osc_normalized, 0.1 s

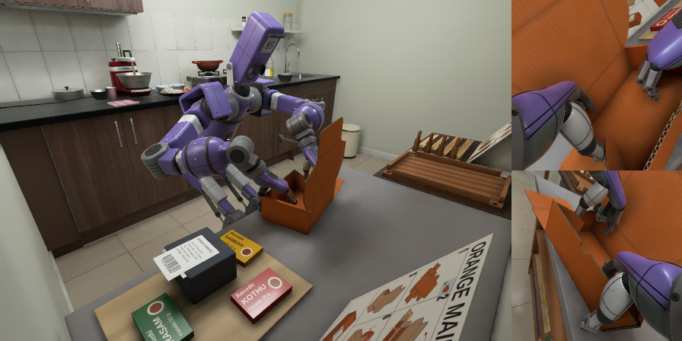R 524 -328 778, 0 -2 -100, 83 56 -1, 73, tips 15 3 125, 21 91 125, 4 91 125, -12 91 122. L 592 -186 810, 7 -3 -100, -93 37 -7, 49, tips 14 -3 124, 15 -91 125, 6 -44 75, -10 -40 66. Base. Camera 889 -926 1238, -54 73 -43, 81 59 0

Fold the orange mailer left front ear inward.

[0.000, 0.000, 0.000, 0.000, 0.000, 0.000, -0.58, 0.000, 0.000, 0.000, 0.000, 0.000, 0.000, 0.000, 0.000, 0.000, 0.000, 0.000, 0.000, -0.046, -0.042, -0.005, 0.008, 0.025, 0.102, 0.00, 0.000, 0.000, 0.000, 0.000, 0.000, 0.000, 0.000, 0.000, 0.000, 0.000, 0.000, 0.000, 0.000, 0.000, 0.000]
